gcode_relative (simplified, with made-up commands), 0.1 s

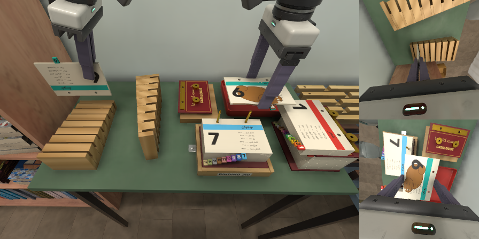R 484 -197 144, -1 0 -100, 100 -2 -1, 102. L 512 227 170, 0 26 -97, -100 -1 -1, 5. Base. Head 0 50. Camera 147 0 421, 64 0 -77, 0 -100 0

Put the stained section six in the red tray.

T1 G91 G1 X10.9 Y-7.2 Z-0.2 A0.0 B0.0 C0.0 S102.0
T2 G91 G1 X0.0 Y0.0 Z0.0 A0.0 B0.0 C0.0 S5.3
